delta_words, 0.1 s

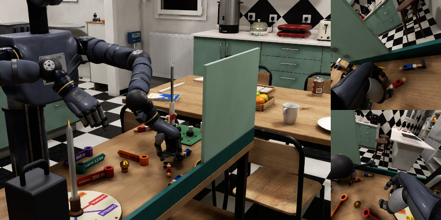R -199 398 1105, 29 91 28, 70 0 -72, 16, tips 15 25 124, 15 69 125, 6 43 74, -10 40 66, -22 39 60. L 10 546 1195, 0 100 0, -100 0 -1, 15, tips 15 -26 124, 15 -68 126, 6 -44 74, -10 -40 66, -21 -39 59. Base. Camera 600, 0 30 95, 100 0 0

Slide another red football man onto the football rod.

R right 0t500500500i500500500m499500500r500500500l500500500 L left 1 down 19 away 1 tipaway 0 close 2t500498500i500503500m500500500r500500500l500500499 B500500500
